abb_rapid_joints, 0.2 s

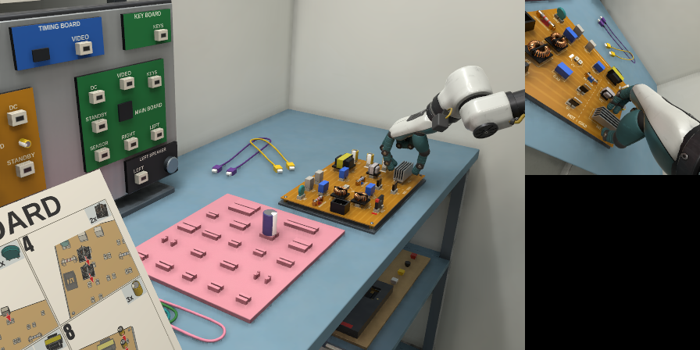R joints -26 49 96 8 -43 45, 326 -544 48, -5 -20 -98, 93 -36 2, 36, tips 15 21 124, 24 72 125, 7 72 125, -10 41 62, -22 39 57. Torso joints 454. Base. Camera 420 589 489, 17 -90 -40, -98 -20 3
MoveAbsJ [-26.0,49.0,96.0,8.5,-42.7,45.2], vmax, fine, tool0;
g_MoveTo 35.8;
Set_thumb [15.2,21.3,124.0];
Set_index [24.0,72.1,125.3];
Set_middle [6.6,72.2,125.1];
Set_ring [-9.7,40.6,62.3];
Set_little [-21.5,39.0,57.1];
Set_torso [454.3];
Set_base [0.0,0.0,0.0];

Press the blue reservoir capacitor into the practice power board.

MoveAbsJ [-27.4,52.3,100.3,9.6,-45.6,48.2], vmax, fine, tool0;
g_MoveTo 35.7;
Set_thumb [15.5,20.9,124.0];
Set_index [24.0,72.4,125.3];
Set_middle [6.6,72.0,125.0];
Set_ring [-9.7,40.6,64.3];
Set_little [-21.6,39.0,58.7];
Set_base [-0.1,-0.1,0.0];
